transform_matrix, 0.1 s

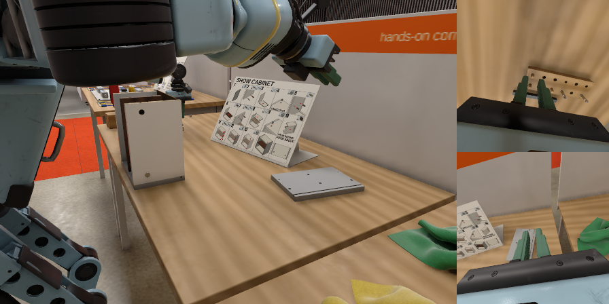R 594 -392 1083, 86 8 -50, 9 -100 0, 14. L 573 494 834, 0 1 -100, -100 0 0, 20. Base. Camera 118 -834 1139, 45 83 -33, 88 -48 1
right matrix: 0.499 0.091 0.862 0.594 0.046 -0.996 0.079 -0.392 0.865 0.000 -0.501 1.083; gripper: 0.014
left matrix: 0.001 -1.000 -0.001 0.573 -1.000 -0.001 0.011 0.494 -0.011 0.001 -1.000 0.834; gripper: 0.020
base: 0.000 0.000 0.000

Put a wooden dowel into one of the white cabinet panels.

right matrix: 0.499 0.092 0.861 0.594 0.048 -0.996 0.079 -0.392 0.865 0.002 -0.502 1.082
left matrix: 0.001 -1.000 0.003 0.573 -1.000 -0.001 0.009 0.494 -0.009 -0.003 -1.000 0.829
